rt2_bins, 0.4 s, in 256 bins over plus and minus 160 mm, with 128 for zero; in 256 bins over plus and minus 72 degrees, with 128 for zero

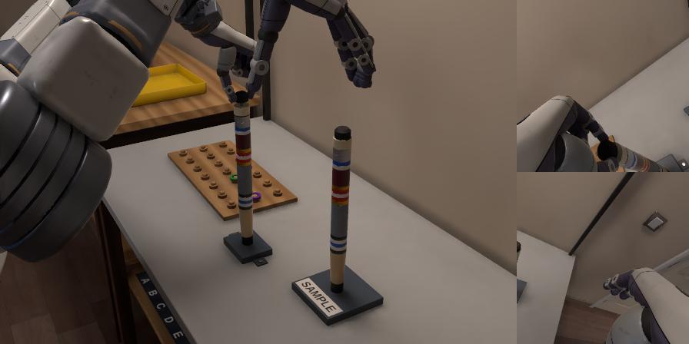R 556 -188 1226, 0 0 -100, 100 0 0, 96, tips 15 -12 123, 21 106 124, 4 106 125, -13 107 122, -28 104 102. L 544 208 1079, 0 0 -100, -95 -31 0, 11, tips 15 -28 124, 15 -63 125, 7 -45 63, -10 -43 56, -22 -41 51. Base. Camera 386 -806 1424, 16 88 -44, 98 -19 -3

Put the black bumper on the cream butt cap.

0 128 128 128 128 128 128 0 128 128 128 128 128 128 128 128 128 128 128 128 128 128 128 128 128 120 128 128 128 255 128 128 128 128 128 128 128 128 128 128 128 128 128 128 128 128 128 128
